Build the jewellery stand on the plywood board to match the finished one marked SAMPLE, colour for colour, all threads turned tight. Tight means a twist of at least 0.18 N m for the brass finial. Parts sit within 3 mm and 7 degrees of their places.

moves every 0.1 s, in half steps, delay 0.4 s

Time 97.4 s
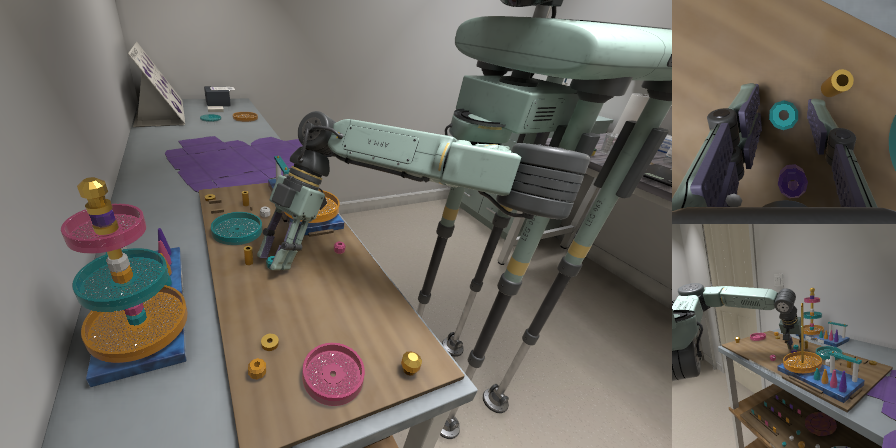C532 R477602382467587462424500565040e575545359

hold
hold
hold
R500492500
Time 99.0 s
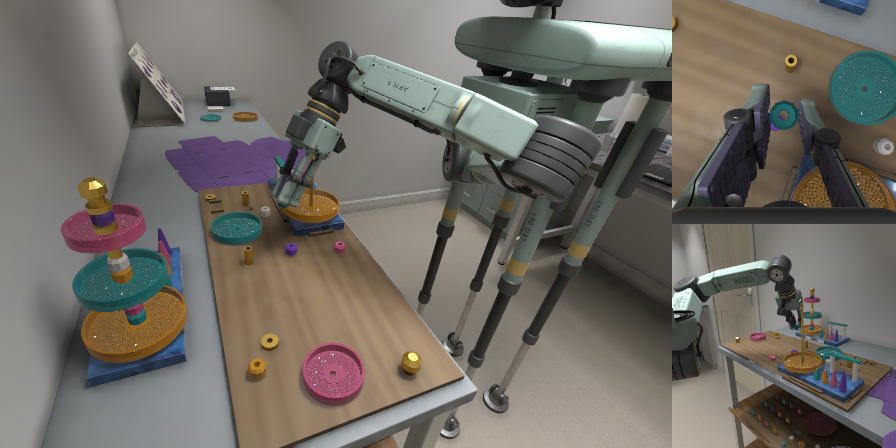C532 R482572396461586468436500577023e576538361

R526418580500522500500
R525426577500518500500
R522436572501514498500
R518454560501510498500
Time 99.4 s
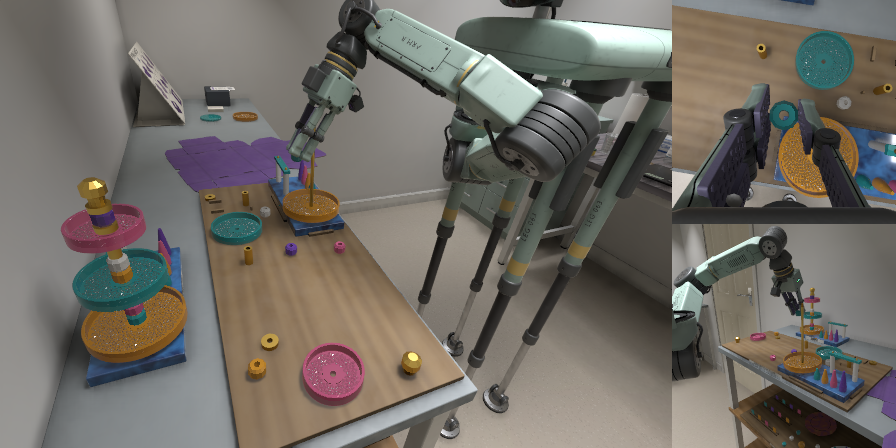C532 R487554411456586475450500587023e574531364

R511478538
R506494519502502501500
hold
hold
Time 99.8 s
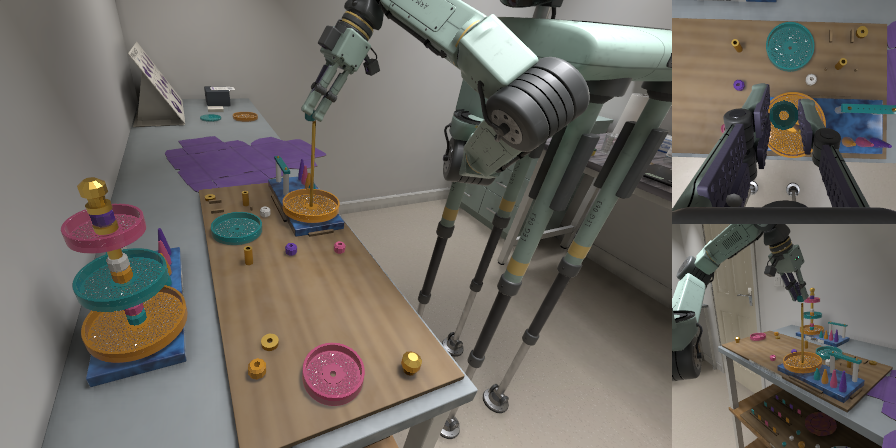C532 R492539426454586480461501592023e570523370

hold
hold
hold
R502502501
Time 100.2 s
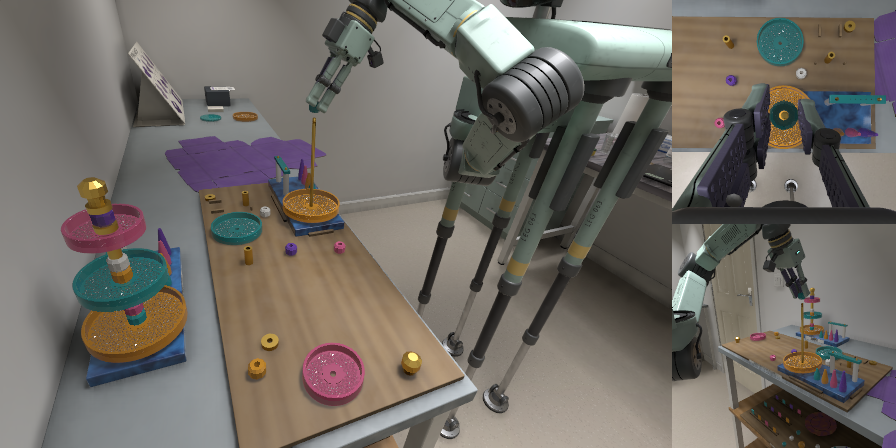C532 R493538430453586481462500593023e568520372

R501506503
R501510503499500502500
R502512501
R502512501
R500512500
R498512499
R498512499
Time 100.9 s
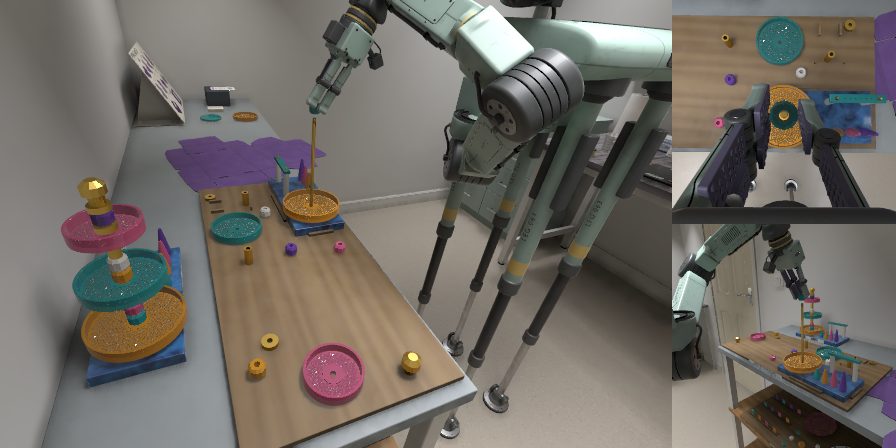C532 R494539430453586481462500592023e568520372

R500514500
R500512500
R501508498
R503504499
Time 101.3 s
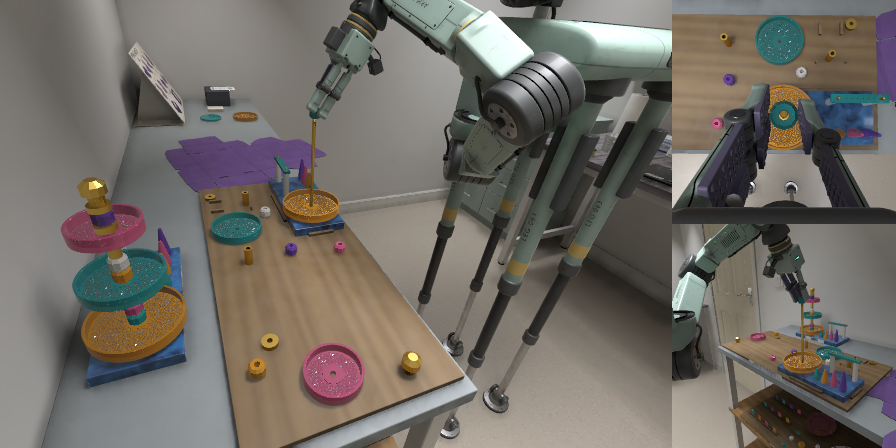C532 R494541430452586481462500593023e569521371

hold
R504500501
R501500503
hold
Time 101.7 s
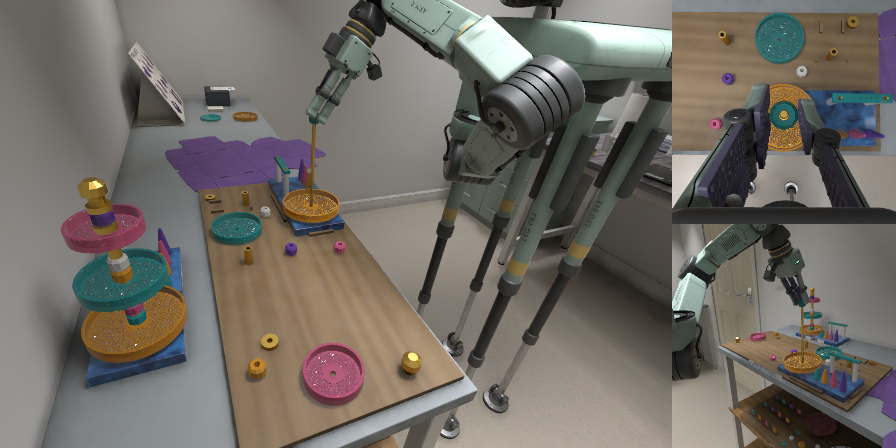C532 R494544430453586481462500592023e569522371

R499502502
R500506500
hold
hold
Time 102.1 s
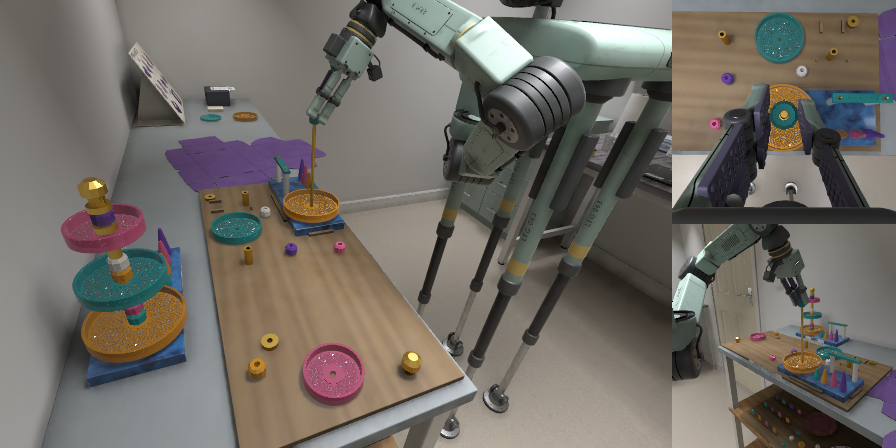C532 R494544430452586481462500592023e569522370

hold
hold
R498504499
R496502499
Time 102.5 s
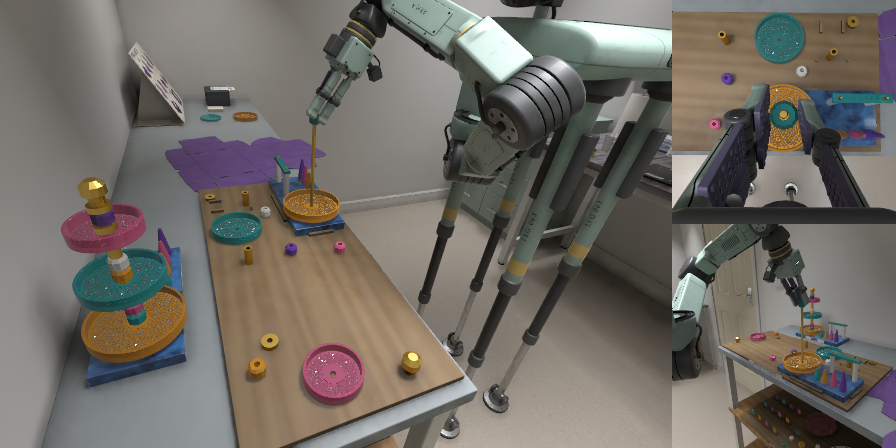C532 R494544430452586481462500592023e569522370

R496500499
R499500497
R503500499
R502500501
R501500503
R499500504
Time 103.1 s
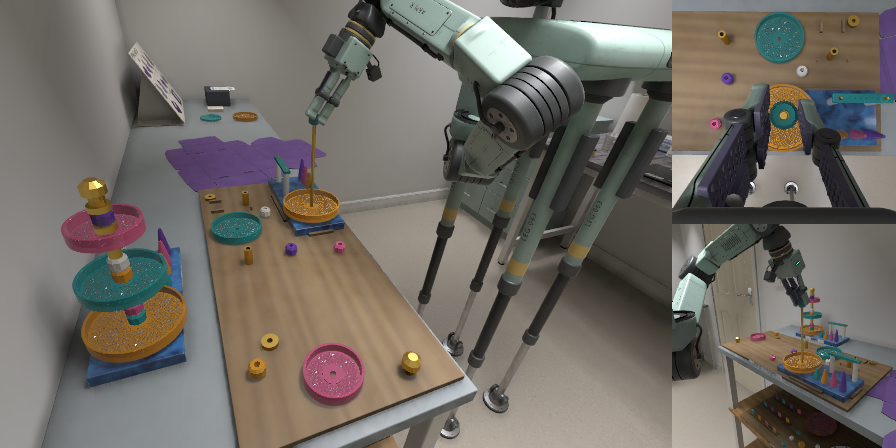C532 R493544430453586481462500593023e569522371

hold
R500504500
R500506500
hold
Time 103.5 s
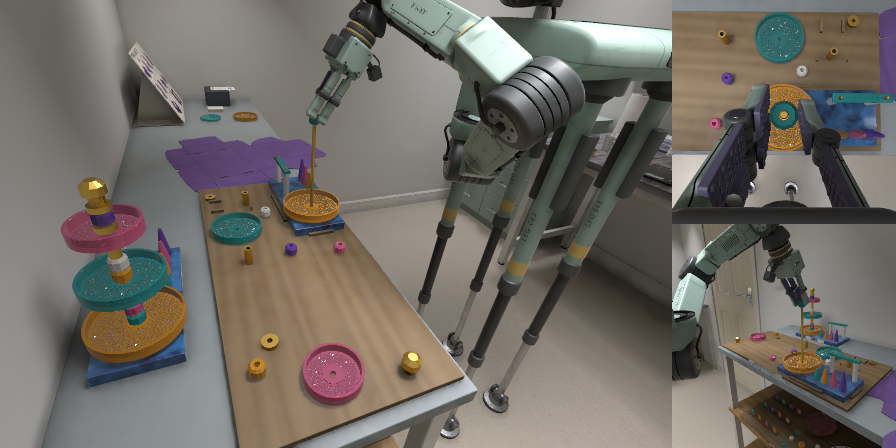C532 R494544430453586481462500592023e569522370

hold
R500500500
hold
R500504500
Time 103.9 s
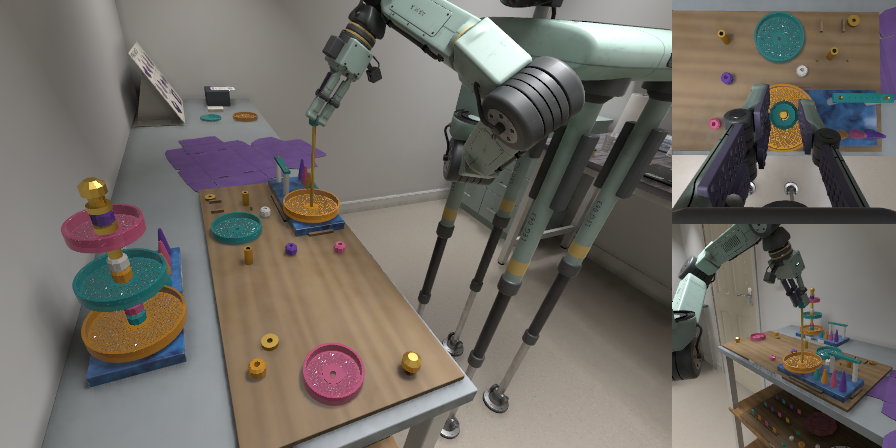C532 R494545430453586481462500592023e569523370

R500518500
R500536500
R500556500
R500574500
R500590500
R500598500
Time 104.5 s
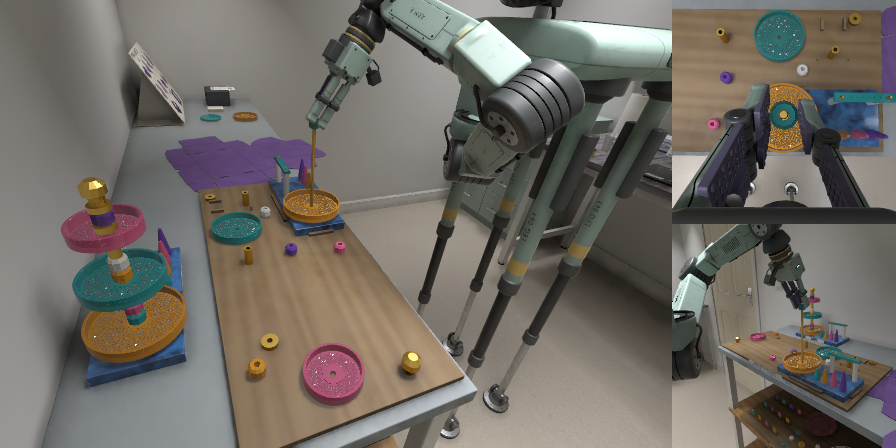C532 R494546430453586481462500593023e569523370

R500602500
R500598500
R502594501
R502584501
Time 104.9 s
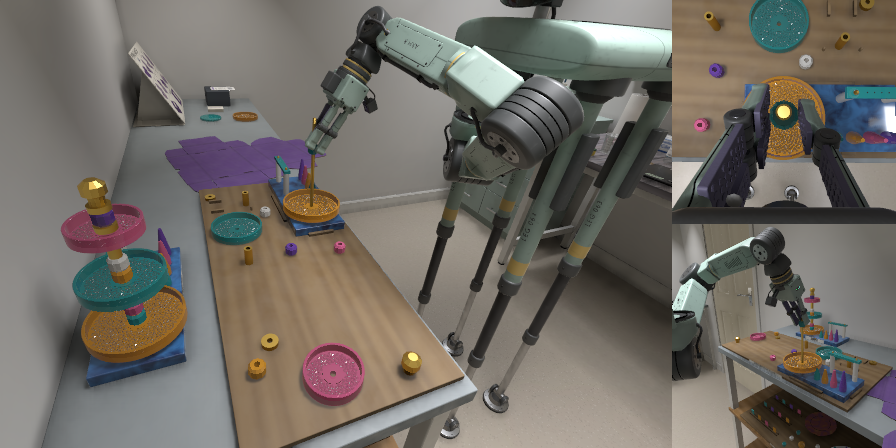C532 R493563430452586481462500592023e569528367

R500570500
R500552500
R502532501
R502518501
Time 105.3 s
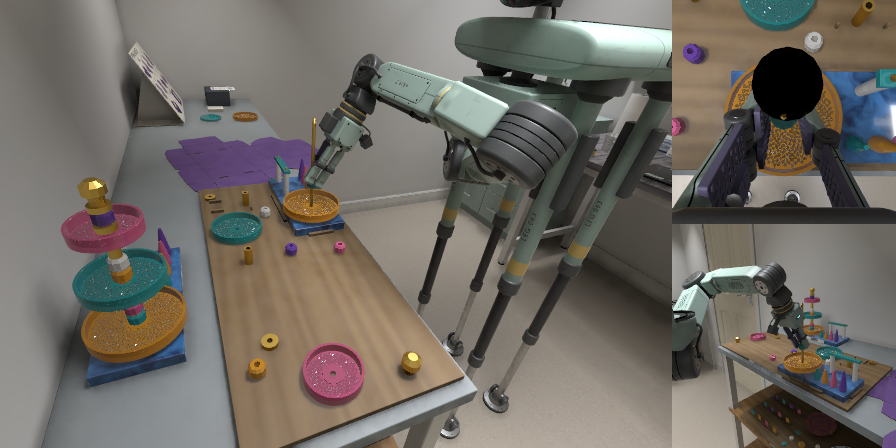C532 R494583430453586481462500592023e568535364

R500508500
hold
hold
R500498500500500500517
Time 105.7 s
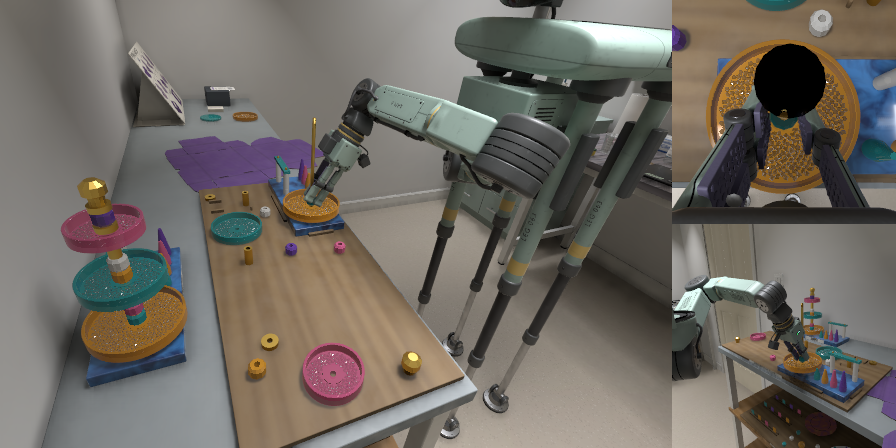C532 R494592430452586481462500592023e567538363

hold
hold
hold
hold
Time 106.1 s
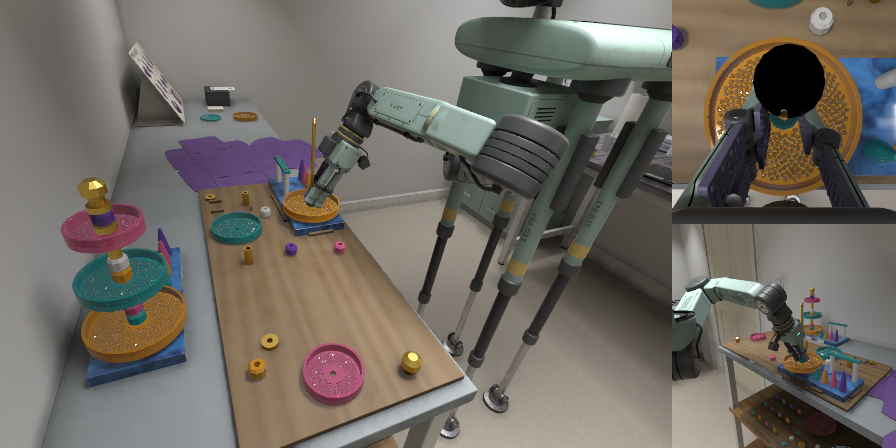C532 R494593430453586481462500593023e566539363

hold
hold
R502492501
R504482501500498500500
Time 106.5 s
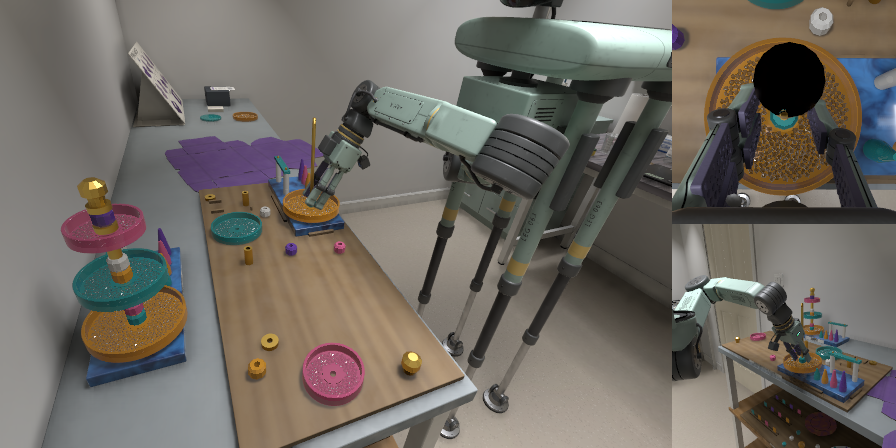C532 R494593430452586481462500593040e567539363

R514462503500490500500e490496503
R528444504498480499500e479496505
R541440498501472498500
R549444488501466498500
R549458471500462500500
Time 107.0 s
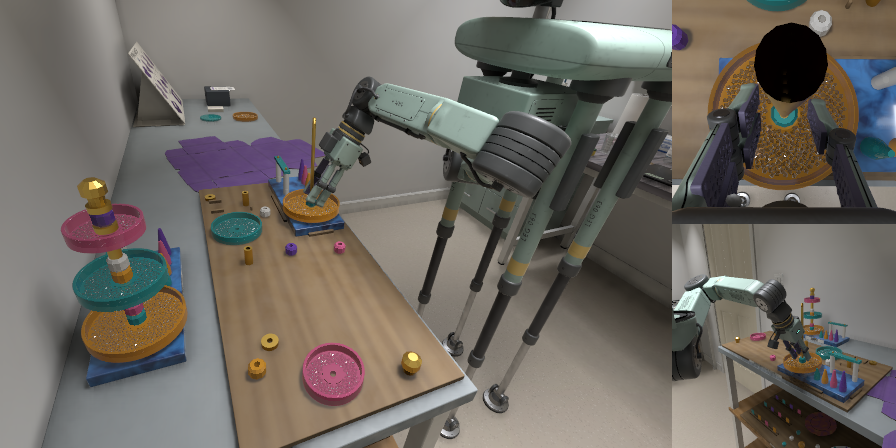C532 R494590430453586480461500592040e567538363

R542476456498462499500
R532494443501462498500
R523504438501462498500
R515514435500462500500
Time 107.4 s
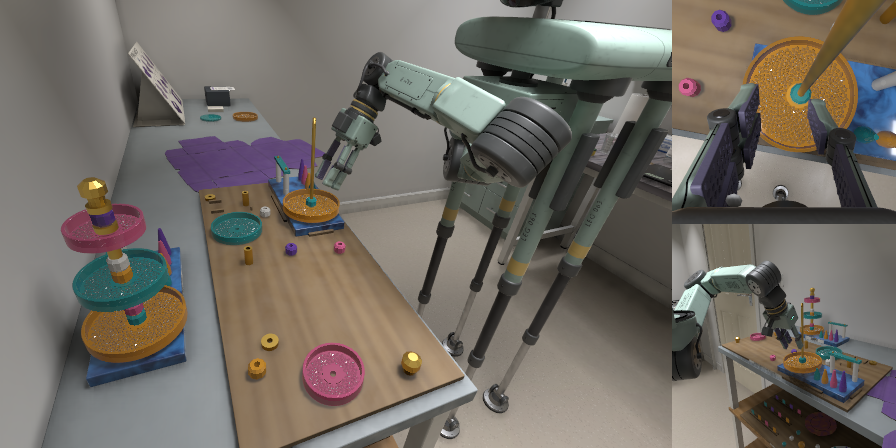C532 R503579429458586472443500582040e566534365

R509520435498462499500
R506528436498464499500
R505534436500464500500
R504544437500464500500
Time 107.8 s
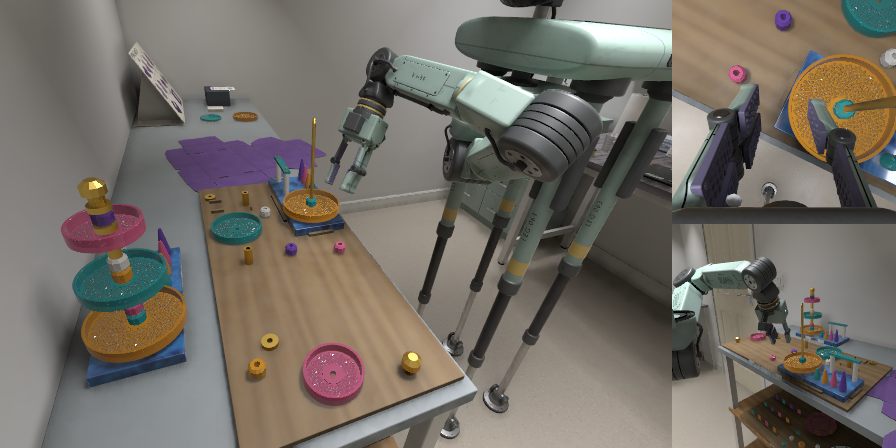C532 R509578418467586462424500565040e575531364

R501550445500468500500
R502548460498478499500
R501538479500488500500
R501520496
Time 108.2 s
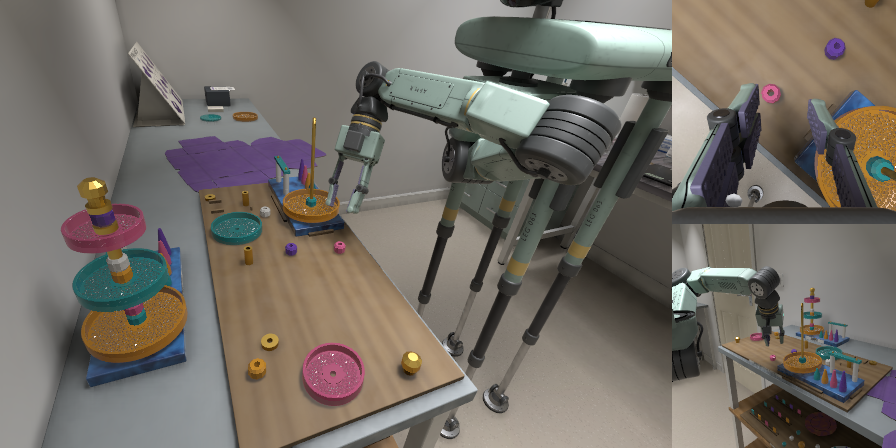C532 R510584404478586455410500543040e581532363

R500508500
hold
hold
hold
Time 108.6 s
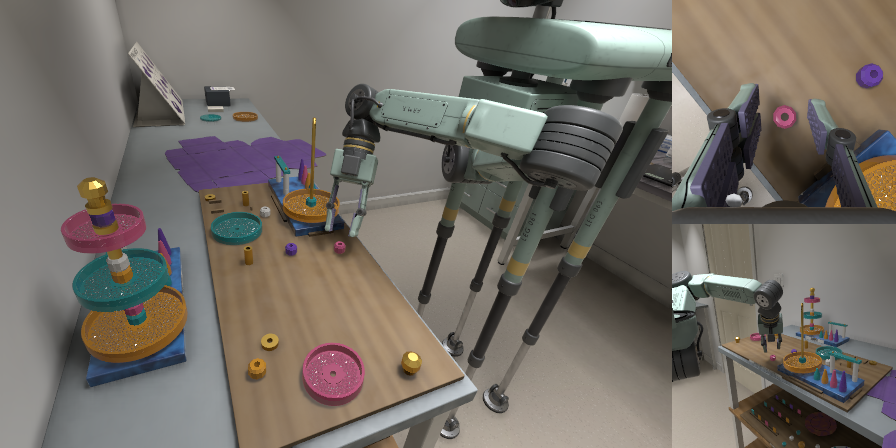C532 R510593397485587452404500529040e582534362

R499510502500498500500
R499522502
R499534502500498500500
R500536500500498500500
R500530500500498500500
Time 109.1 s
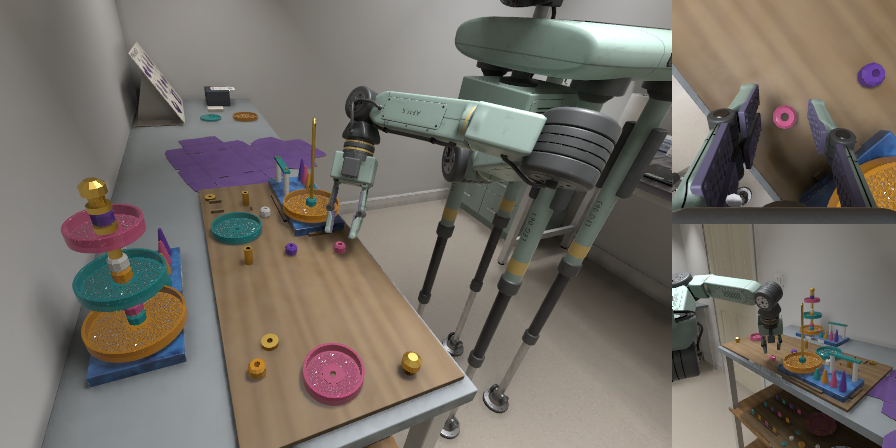C532 R510593397485586452404500530040e582535362

R500520500
hold
hold
hold
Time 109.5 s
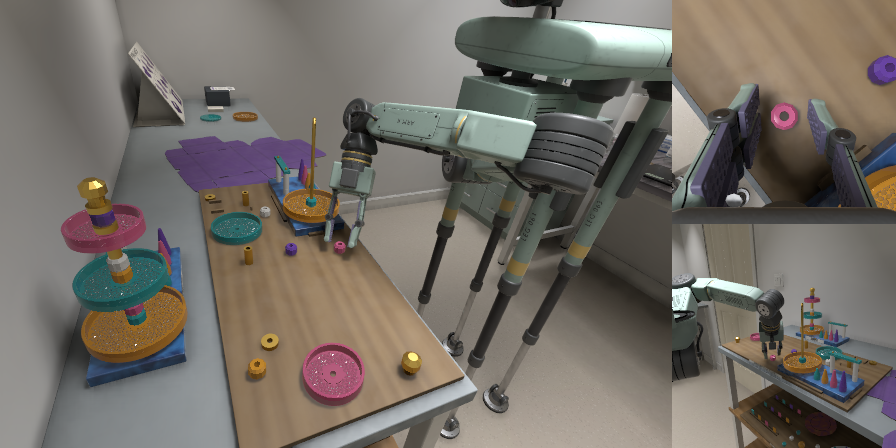C532 R510600397486586452404500528040e580536361

R500500500
hold
hold
R500500500500500500472
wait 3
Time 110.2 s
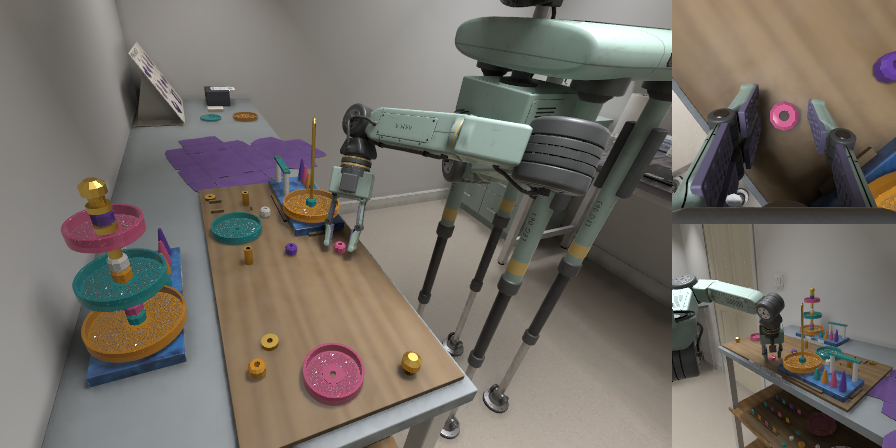C532 R510602397486586452404500528040e579537361

hold
hold
hold
hold
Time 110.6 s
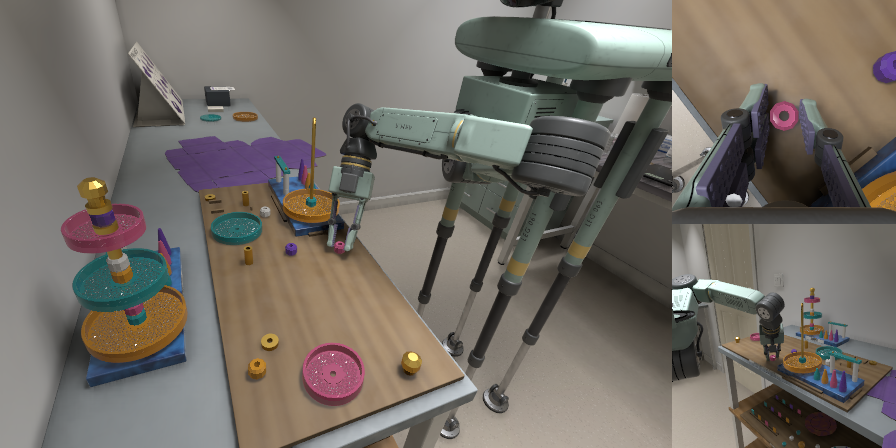C532 R510602397486586452404500528023e579537361

R500492500
R499480502500502500500
R497458503500508500500
R495430509500516500500e518488504
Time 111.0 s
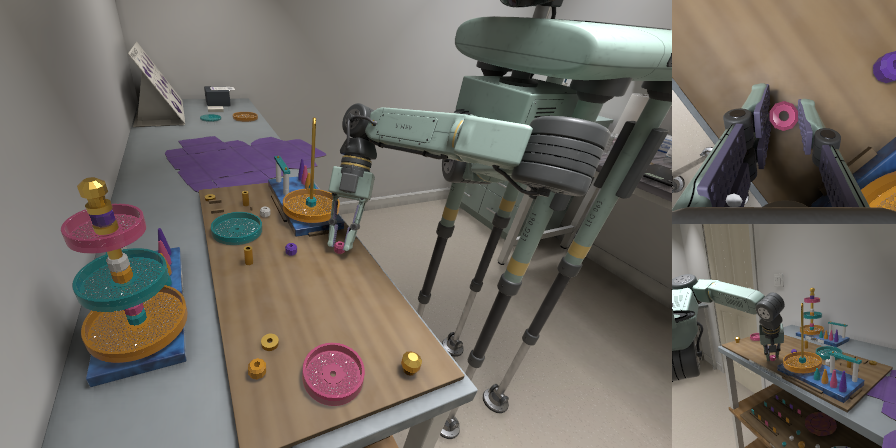C532 R510602397486586452404500528023e579537361

R491408514500526500500
R487398519500532500500
R483398524500538500500
R481402527500540500500
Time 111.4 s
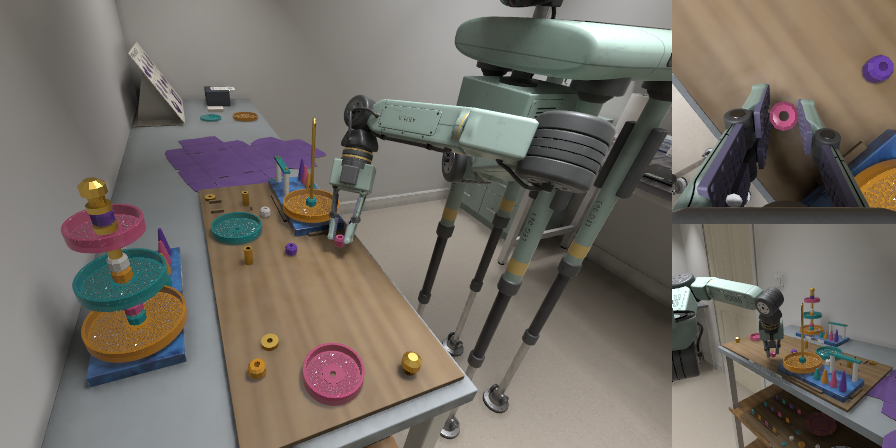C532 R510596398484586452405500531023e581535362

R483408530498540499500
R482414532498540499500
R478414537500540500500
R475416540500540500500
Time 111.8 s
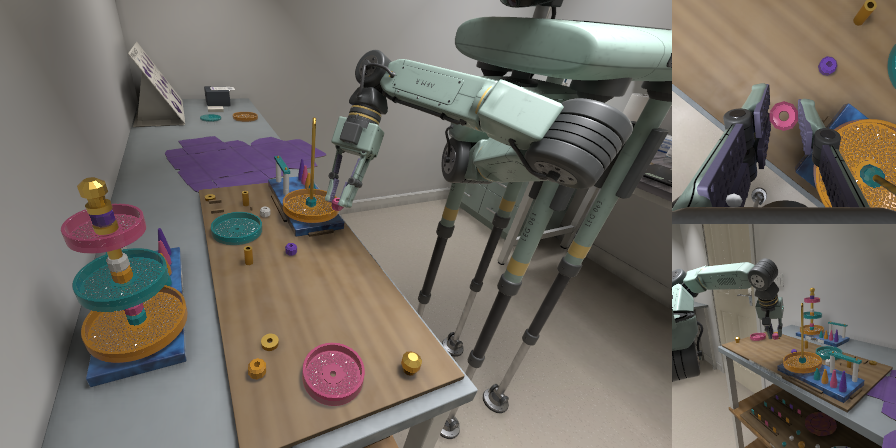C532 R507575402473587458415500553023e585533363

R474418548500540500500
R470418557500540500500
R467426567499536502500
R464438574499532502500
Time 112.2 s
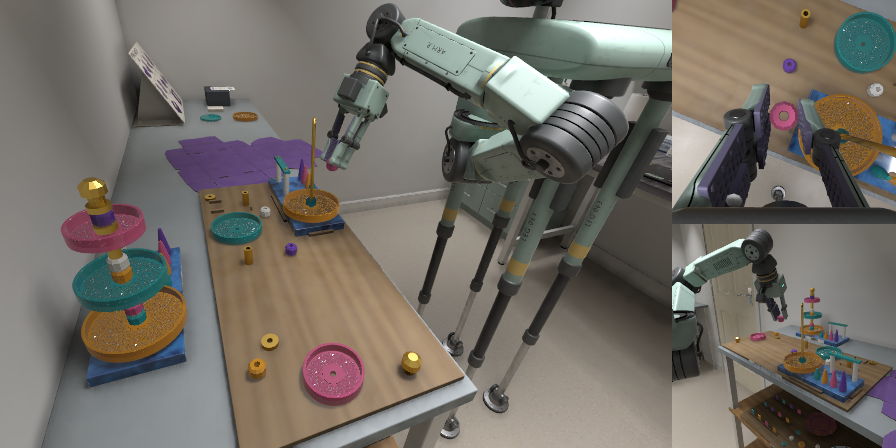C532 R503557409463587466433500574023e582531364

R469460565499522502500
R478480547500512500500
R488496527
R494500511502502501500
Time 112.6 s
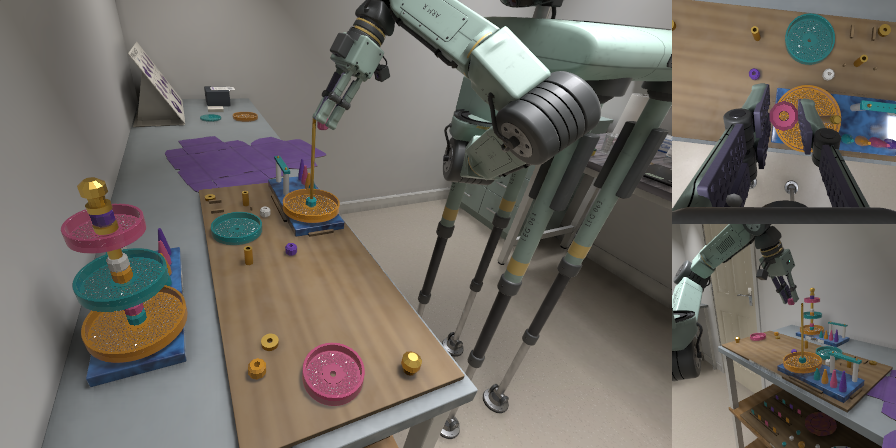C532 R497541421455586477455501589023e574526367

hold
hold
hold
hold
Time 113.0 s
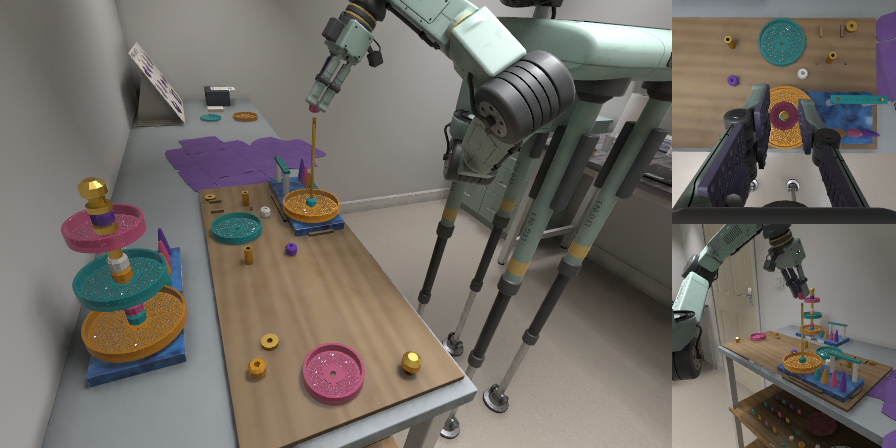C532 R493537430454586480462501592023e566521372

R502504501
R502508501
R502510501
R500512500
R500512500
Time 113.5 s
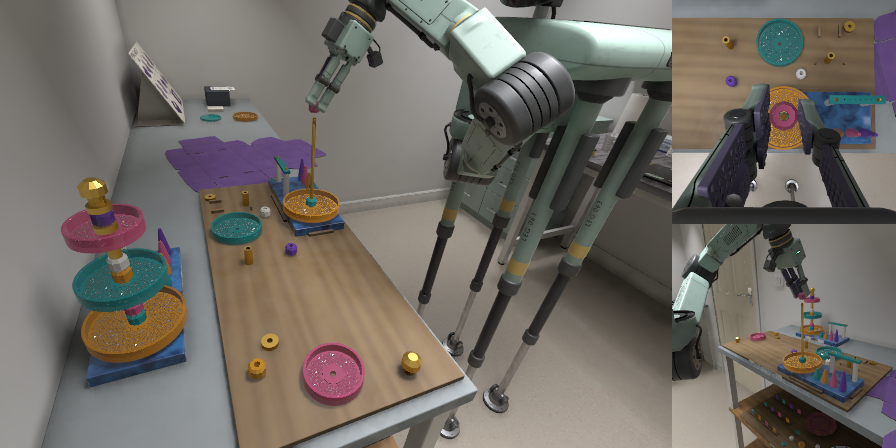C532 R493537430453586481462500593023e566522372

R500512500
R500512500
R500512500
R500512500
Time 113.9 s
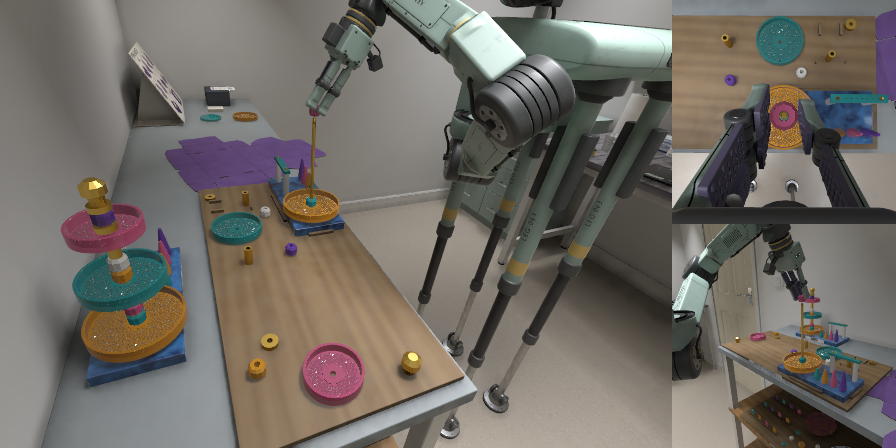C532 R493540430453586481462500593023e566522371

R498512499
R501508498
hold
R503500499
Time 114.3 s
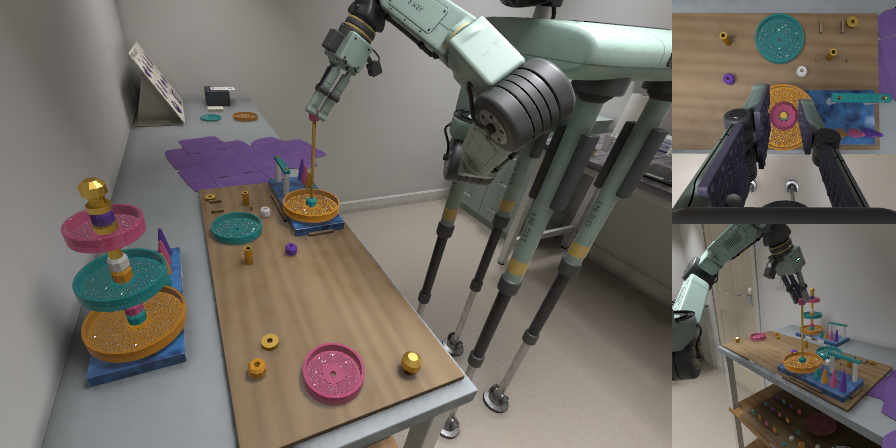C532 R493542430453586481462500593023e566523371

R502500501
R501502503
hold
R499502502
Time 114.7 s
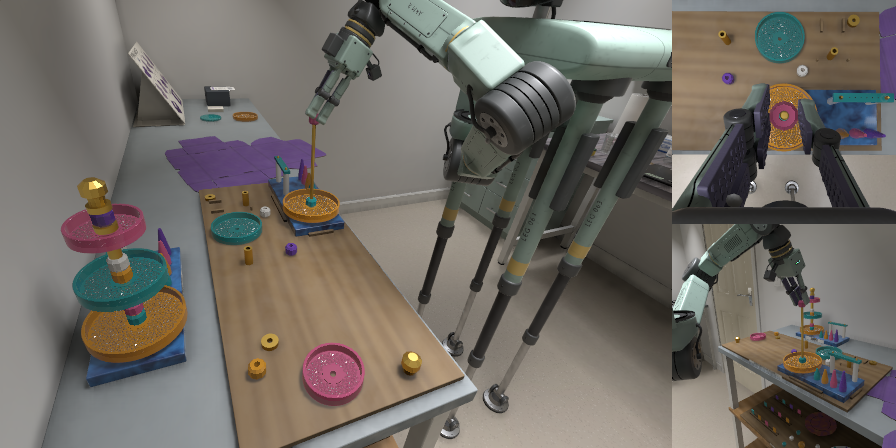C532 R493544430453586481462500593023e566524370

R500504500
hold
hold
hold
R500514500
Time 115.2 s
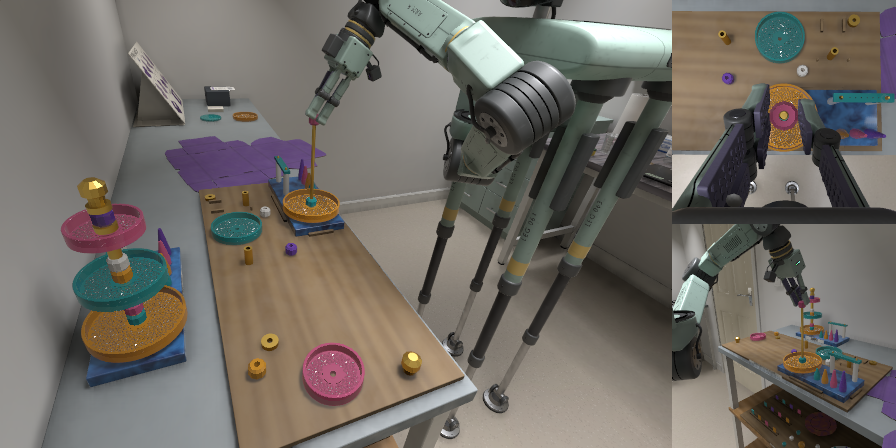C532 R493544430453586481462500593023e566524370

R502530501
R502550501
R500564500
R500576500
R500586500
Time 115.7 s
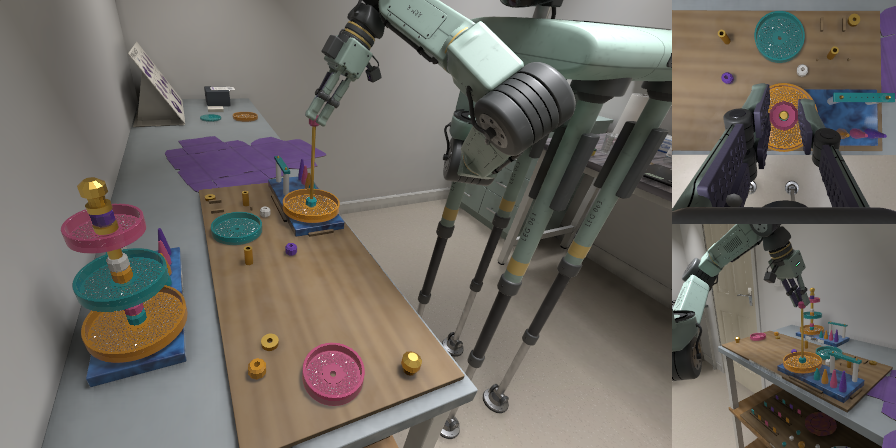C532 R493545430453586481462500593023e566525370

R502592501
R502590501
R500584500
R500576500
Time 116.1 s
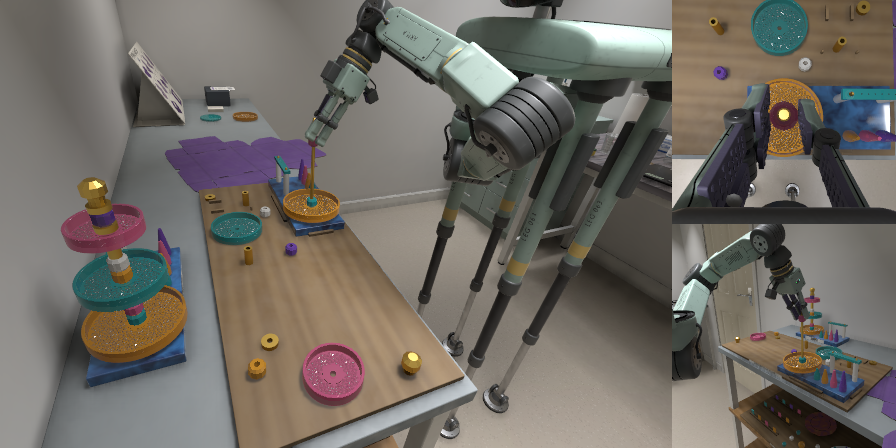C532 R493558430453586481462500593023e566529367

R500562500
R502550501
R502532501
R500520500
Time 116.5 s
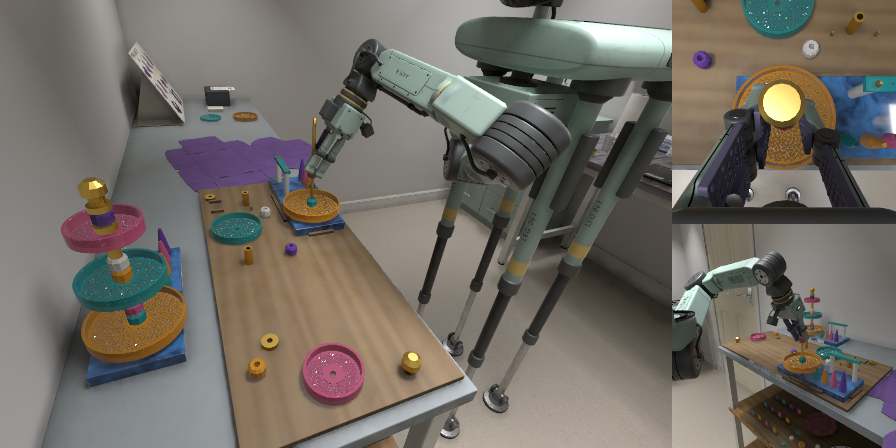C532 R493576430453586481462500593023e566536364

hold
hold
hold
R500500500500500500514
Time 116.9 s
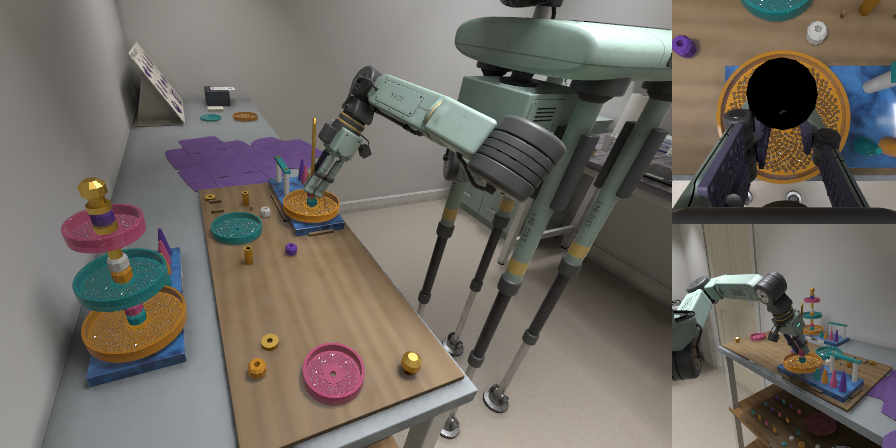C532 R493587430453586481462500593023e565540363

hold
hold
hold
hold
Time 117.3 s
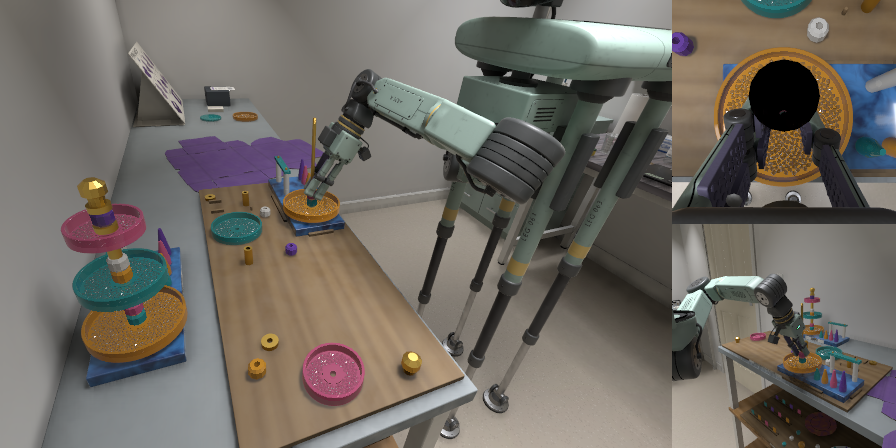C532 R494588430453586481462500593023e565540362

hold
R500494500
R502482501
R513466500
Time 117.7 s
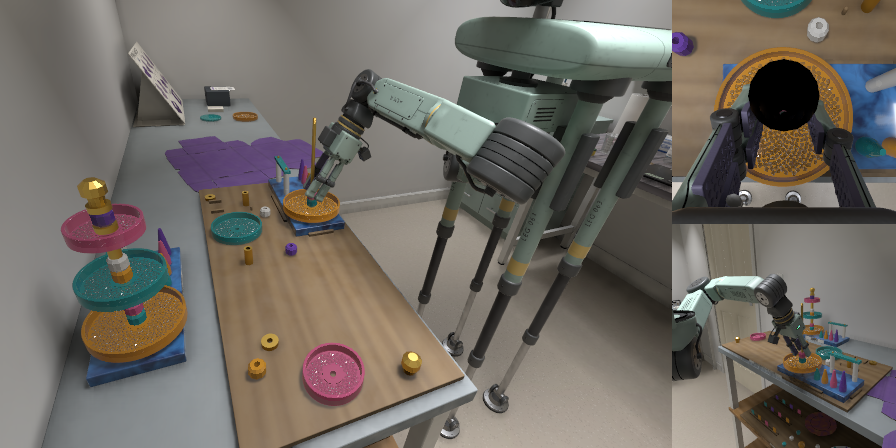C532 R494588430453586481462500593037e565540362

R534452500
R546454496
R546468485
R532490471500498500500
R508510454501494498500e537534482
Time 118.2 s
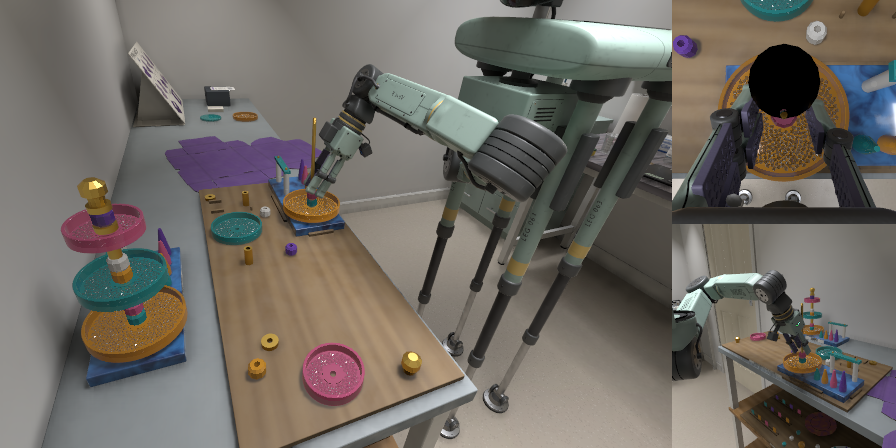C532 R494585430453586481462500593037e566539363

R484526439501490498500
R461538426500484500500
R447542419498480499500
R439540418498476499500
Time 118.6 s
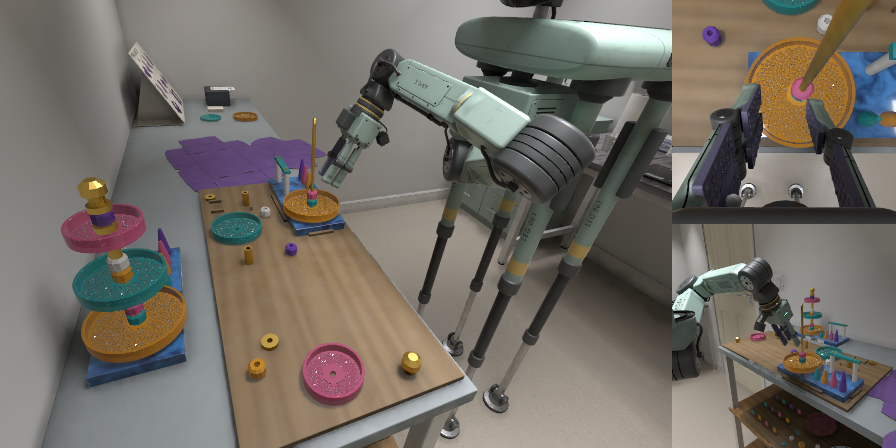C532 R503578427453586481462500592037e575539361

R434534420500474500500
R430528425499474502500
R423520425499476502500
R420510428497480501500
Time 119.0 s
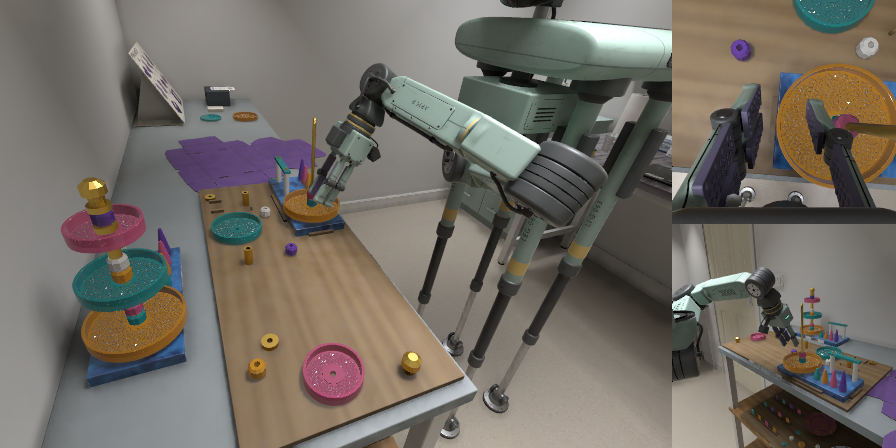C532 R497584413456587477453500588037e579546358

R422500433499484502500e459502506
R425494443e459506506
R439496456e468506505
R461502473497500501500e480506503
